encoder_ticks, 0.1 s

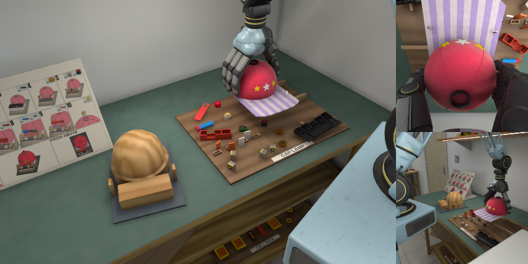R joints 24 30 -1 115 1 35 -96, 590 -247 134, 0 1 -100, 34 94 0, 149, tips 0 -91 176, 30 76 178, 0 81 178, -30 75 178. Torso joints 553. Camera 77 481 656, 56 -52 -64, -71 -70 -6
2325,2388,2038,3359,2061,2448,954,149,0,-91,176,30,76,178,0,81,178,-30,75,178,553

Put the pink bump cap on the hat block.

2247,2364,2038,3380,2059,2452,1057,134,0,-76,182,30,64,180,0,71,181,-30,65,180,553
